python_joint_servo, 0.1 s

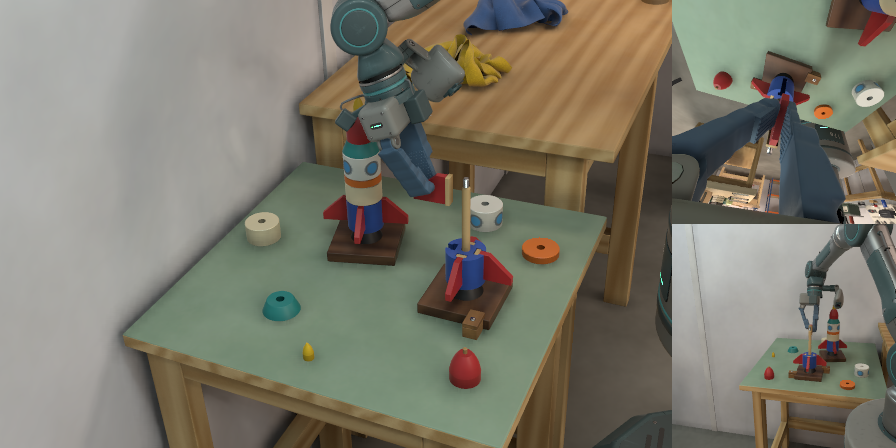R joints -27 34 84 11 80 -153, 490 280 183, -36 2 -93, -6 -100 0, 8. Torso joints 80. Base. Camera 151 1320 823, 36 -77 -54, -92 -38 -7
arm.servo_j([-0.463, 0.601, 1.463, 0.186, 1.403, -2.677])
arm.gripper.move(0.008)
torso.move(0.080)
base.move(0.000, 0.000, 0.000)

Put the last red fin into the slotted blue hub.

arm.servo_j([-0.477, 0.630, 1.505, 0.165, 1.336, -2.661])
arm.gripper.move(0.000)
